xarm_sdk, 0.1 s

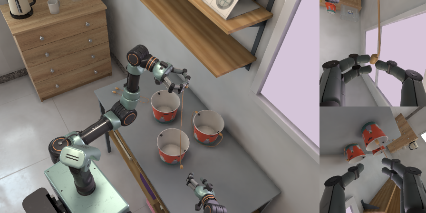R 490 -179 300, 43 76 -49, -67 63 39, 38, tips 0 -28 146, 12 27 147, -12 27 147. L 553 15 713, 29 -94 -18, 95 30 0, 7, tips 0 13 130, 12 -12 131, -12 -8 130. Base. Camera -88 -508 1576, 44 46 -77, 75 -66 4
right.set_servo_cartesian([490.0, -179.4, 300.0, 141.5, 51.5, -165.4])
right.set_gripper_position(254)
right.move_thumb(0.0, -27.6, 146.0)
right.move_index(11.5, 27.1, 146.6)
right.move_middle(-11.5, 27.3, 146.9)
left.set_servo_cartesian([553.1, 15.1, 713.2, 179.5, 79.8, 106.8])
left.set_gripper_position(45)
left.move_thumb(0.0, 13.4, 129.7)
left.move_index(11.5, -12.3, 131.0)
left.move_middle(-11.5, -8.5, 129.6)
base.move(0.0, 0.0, 0.0)

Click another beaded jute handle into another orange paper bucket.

right.set_servo_cartesian([489.7, -180.7, 299.9, 141.4, 51.5, -165.4])
right.set_gripper_position(255)
right.move_thumb(0.0, -27.7, 146.0)
right.move_index(11.5, 27.2, 146.5)
right.move_middle(-11.5, 27.4, 146.8)
left.set_servo_cartesian([533.6, -65.6, 713.2, 179.8, 80.0, 97.7])
left.set_gripper_position(18)
left.move_thumb(0.0, 11.0, 128.0)
left.move_index(11.5, -9.3, 129.3)
left.move_middle(-11.5, -8.0, 129.2)
base.move(0.2, 0.1, 0.0)
